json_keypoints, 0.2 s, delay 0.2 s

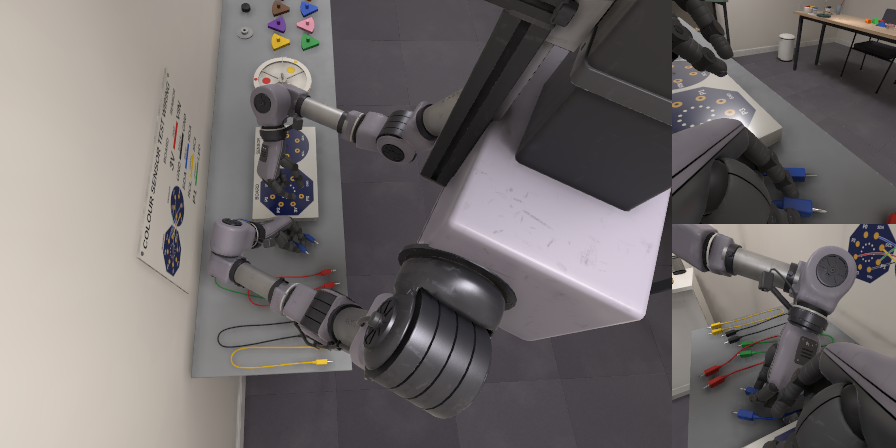R 388 -77 917, -62 -2 -79, 16 98 -15, 10, tips 15 29 125, 22 64 126, 5 44 75, -11 40 66, -27 38 59. L 322 23 821, -61 2 -79, -16 98 15, 0, tips 13 -37 124, 21 -57 126, 5 -44 71, -11 -40 63, -27 -38 57. Base. Camera 125 303 1812, 13 -36 -92, -88 -47 6
{"right": {"points": [461.8, -74.2, 1011.6, 385.4, -91.9, 919.5, 390.2, -62.4, 914.8], "thumb": [15.2, 28.8, 124.8], "index": [22.0, 64.4, 125.6], "middle": [5.0, 43.7, 74.6], "ring": [-11.3, 40.0, 66.0], "little": [-27.0, 37.6, 59.5]}, "left": {"points": [396.1, 20.3, 915.6, 320.9, 32.9, 822.4, 324.0, 13.3, 819.3], "thumb": [13.2, -37.1, 123.9], "index": [21.3, -57.1, 125.9], "middle": [5.0, -43.7, 71.1], "ring": [-11.4, -40.0, 63.2], "little": [-27.1, -37.6, 56.7]}, "base": [0.0, 0.0, 0.000]}

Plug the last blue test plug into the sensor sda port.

{"right": {"points": [447.4, -50.3, 985.3, 371.0, -68.1, 893.2, 375.8, -38.5, 888.5], "index": [21.9, 64.6, 125.7], "ring": [-11.3, 39.8, 66.5], "little": [-27.0, 37.6, 60.3]}, "left": {"points": [380.2, 63.5, 936.9, 304.7, 76.1, 843.9, 307.9, 56.6, 840.9], "thumb": [16.8, -47.3, 121.1], "index": [20.3, -46.4, 121.8], "middle": [5.0, -43.8, 66.1], "ring": [-11.4, -40.0, 58.4], "little": [-27.1, -37.7, 53.4]}, "base": [-0.1, -0.2, 0.000]}
